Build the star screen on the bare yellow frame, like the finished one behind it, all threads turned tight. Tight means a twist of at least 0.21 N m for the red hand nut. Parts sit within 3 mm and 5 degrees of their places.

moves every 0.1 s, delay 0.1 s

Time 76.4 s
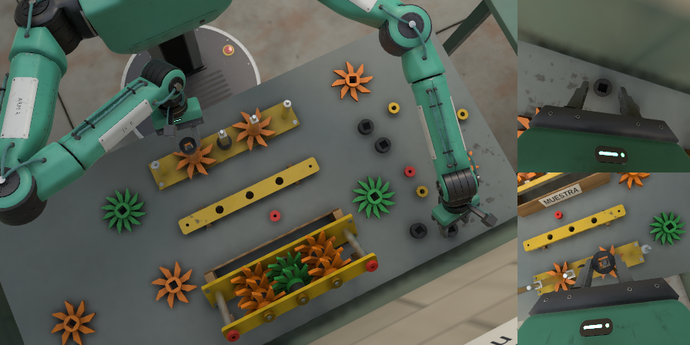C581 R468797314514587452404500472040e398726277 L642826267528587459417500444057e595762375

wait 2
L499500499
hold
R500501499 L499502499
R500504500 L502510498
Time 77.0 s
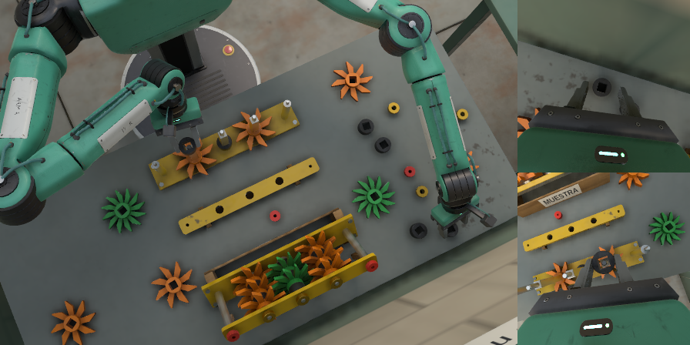C581 R468797314514587452404500472040e397726277 L641826266528587458417500445057e595762375

R500508501 L504517496
R500513500 L503518496
R500517499 L501514498
R499517499 L499511499
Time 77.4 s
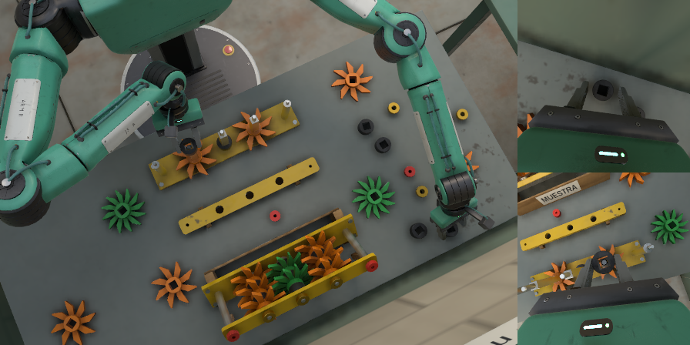C581 R468802315514587452404500472040e399729276 L643833265528587459417500444057e592766372

R499514500 L499509500
R499511500 L500507500
R500509499 L500504500
R500505499
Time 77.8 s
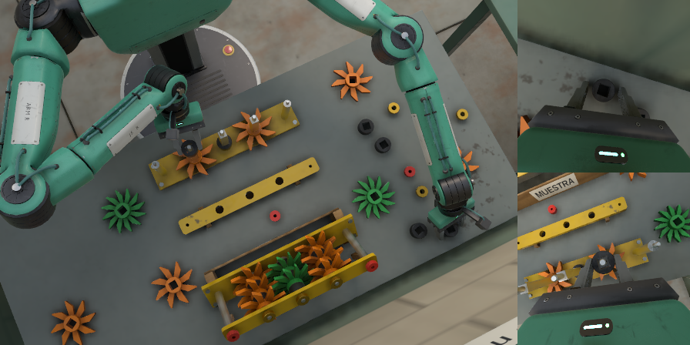C581 R468807315514587452404500472040e401733275 L642836265528587459417500444057e592768371

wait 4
L500500500
hold
hold
L500500499
hold
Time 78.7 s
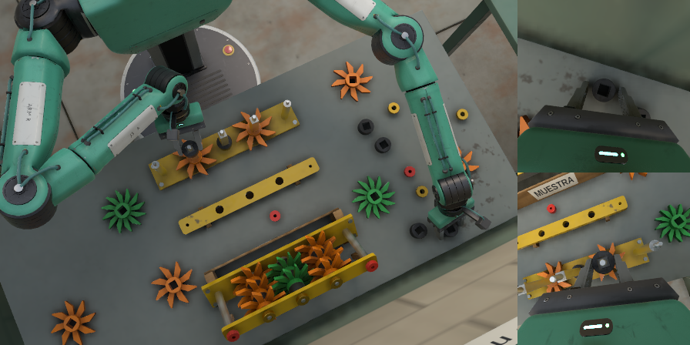C581 R468807315514587452404500472040e401733275 L643836266528587459417500444057e592768371

R499503499 L499500499500499500460
R499516499 L499500500500498500460
R500530499e509518497 L500500500500498500460
R500540499e512525497 L500501499500500500490
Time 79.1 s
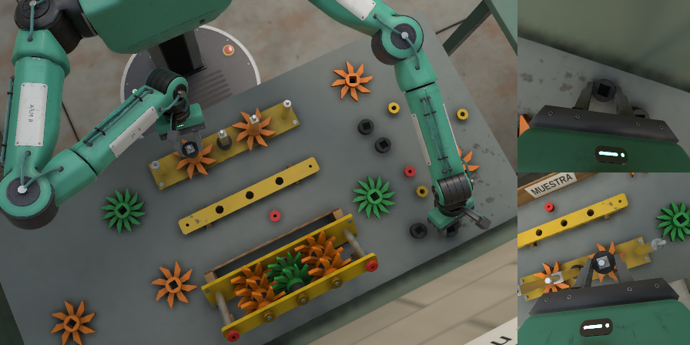C581 R468813315514587452404500472040e402737274 L643836266529587459418500443040e592768371

R500541499 L499501499500502500490
R500531499 L499501499500502500490
R500517499500500500512
hold
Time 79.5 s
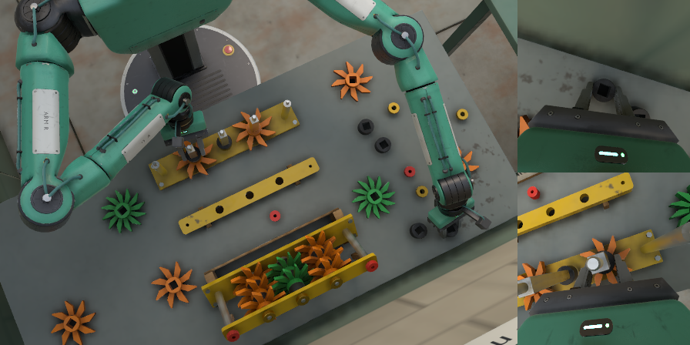C581 R468826315514586452404500472046e406746274 L642836265528587458417500445040e592768372

R499503499
hold
R499498500 L500498500
R500487500 L499488500
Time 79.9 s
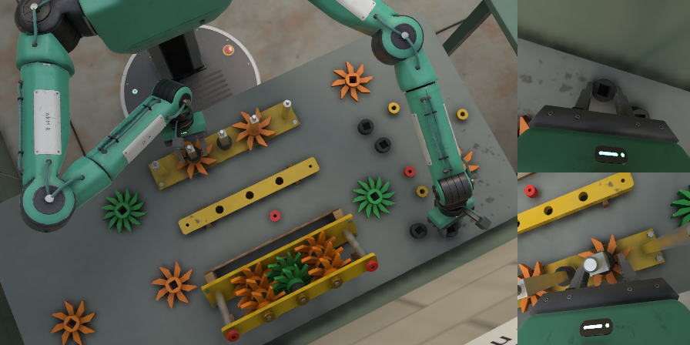C581 R468826315514587452404500472052e406746274 L642836266528587458417500444040e592768372

R500474499 L495476502e509482507
R499460500 L483467508
R499450500 L471465515
R499445500 L462471521
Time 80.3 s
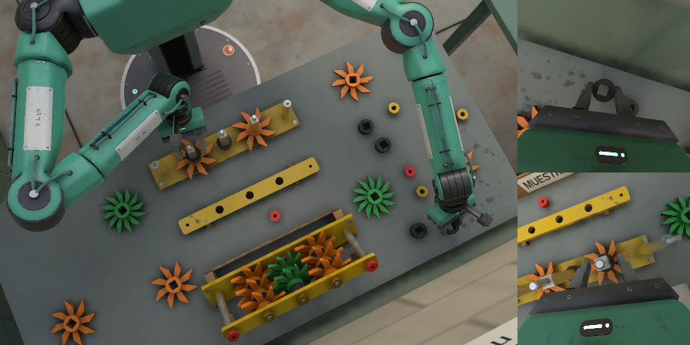C581 R468810315514587452404500472052e402735275 L636823269528586458417500444040e598758380

R497447496500500500505 L456480524
R489458483500498500500 L453485524
R480471468500496500500 L451486524500499500500e510486525
R473488458500493500500 L450487524e508488522
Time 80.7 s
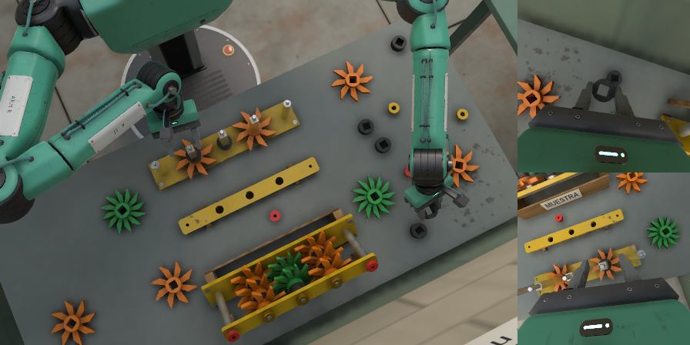C581 R465791308515587452405500469057e384724278 L617815279529586458417500444040e604752393

R470502455500490500500 L451487523e506489519
R467513457500489500500 L452489524e504490514
R465518461499488500500 L452487524e503491512
R462522467499487500500 L452486525
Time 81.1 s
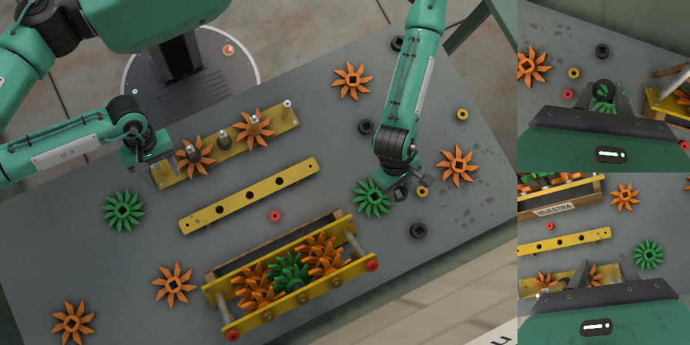C581 R451795290523587456411500454057e352734286 L597809289529586458417501444040e606747400

R459526473499487500500 L452487525
R459529479500488500500e442526541 L452487524
R459533484500489500500 L452488524501499501500
R460536488499491500500 L452487524
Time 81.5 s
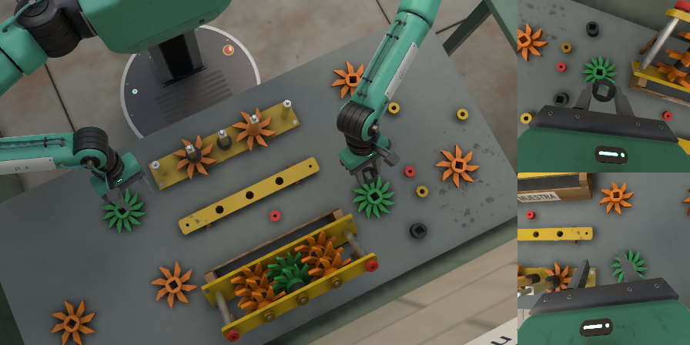C581 R434807281531587461421500439057e326746303 L576803300529586459418500443040e606744402

R462538491499493500500 L453488523
R471536494500495500500 L454488523500500500500
R480532496 L453488523
R490524498500499501500 L453487523e493487483
